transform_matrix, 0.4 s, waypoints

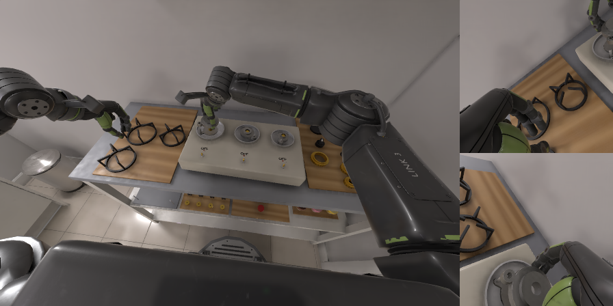R 541 134 144, 0 2 -100, 89 46 0, 63, tips 15 8 124, 24 86 126, 7 86 125, -10 43 56, -22 42 51. L 401 381 195, 0 0 -100, -100 -1 0, 13, tips 15 -33 124, 24 -61 125, 6 -61 125, -10 -40 66, -21 -39 59. Base. Camera 96 11 543, 59 6 -80, 10 -99 0
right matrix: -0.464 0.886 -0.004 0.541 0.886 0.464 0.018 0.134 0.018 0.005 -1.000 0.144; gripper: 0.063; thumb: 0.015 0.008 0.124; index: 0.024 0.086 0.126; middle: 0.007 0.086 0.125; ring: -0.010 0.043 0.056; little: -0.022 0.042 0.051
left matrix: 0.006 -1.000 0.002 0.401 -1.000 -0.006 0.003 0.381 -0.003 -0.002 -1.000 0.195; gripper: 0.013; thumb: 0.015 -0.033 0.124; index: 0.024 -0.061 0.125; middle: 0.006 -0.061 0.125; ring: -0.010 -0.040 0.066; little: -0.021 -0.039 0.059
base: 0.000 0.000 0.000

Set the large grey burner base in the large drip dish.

right matrix: -0.464 0.886 -0.004 0.549 0.886 0.464 0.017 0.138 0.017 0.005 -1.000 0.117; gripper: 0.048; thumb: 0.016 0.032 0.121; index: 0.023 0.075 0.125; middle: 0.007 0.073 0.123; little: -0.021 0.041 0.052
left matrix: 0.006 -1.000 0.003 0.401 -1.000 -0.006 0.003 0.381 -0.003 -0.003 -1.000 0.195; thumb: 0.015 -0.034 0.124; ring: -0.010 -0.040 0.065; little: -0.021 -0.039 0.060
base: 0.000 0.000 -0.001
